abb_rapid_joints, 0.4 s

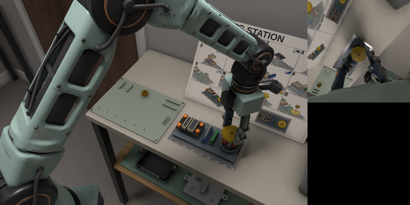R joints 54 38 -11 95 10 48 5, 279 -466 96, 0 1 -100, -96 -27 0, 53. Torso joints 334. Base. Camera -205 -255 775, 67 1 -74, -5 -100 -6
MoveAbsJ [53.8,38.4,-11.2,94.6,9.5,48.2,5.4], vmax, fine, tool0;
g_MoveTo 52.9;
Set_torso [334.1];
Set_base [0.0,0.0,0.0];

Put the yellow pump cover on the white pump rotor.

MoveAbsJ [54.0,40.3,-10.9,95.4,10.1,45.5,5.0], vmax, fine, tool0;
g_MoveTo 45.4;
Set_base [0.2,0.0,0.0];
